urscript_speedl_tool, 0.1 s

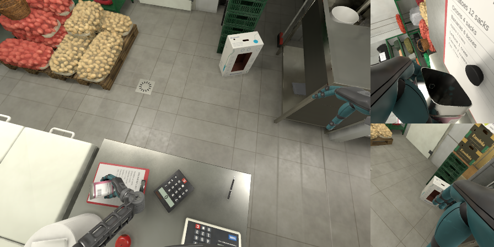R 472 462 227, 0 100 0, -5 0 100, 96, tips 15 -12 123, 21 106 124, 4 106 125, -13 107 122. L -422 877 -33, -91 34 -23, 23 -5 -97, 67, tips 15 -6 124, 21 -88 125, 4 -88 125, -12 -88 122. Base. Head -3 69. Camera 963, 0 93 36, 100 0 0

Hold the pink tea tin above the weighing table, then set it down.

speedl(in_tool([0.000, 0.000, 0.000, 0.00, 0.00, 0.00]), a=5) # right
rq_move(13) # right
set_thumb([0.000, 0.000, 0.000]) # right
set_index([-0.020, 0.000, 0.000]) # right
set_middle([0.000, -0.260, -0.060]) # right
set_ring([0.000, -0.190, 0.010]) # right
speedl(in_tool([0.000, 0.000, 0.000, 0.00, 0.00, 0.00]), a=5) # left
rq_move(114) # left
set_thumb([0.000, 0.000, 0.000]) # left
set_index([0.000, 0.000, 0.000]) # left
set_middle([0.000, 0.000, 0.000]) # left
set_ring([0.000, 0.000, 0.000]) # left
set_base([0.000, 0.000, 0.00])
set_head([0.00, 0.00])
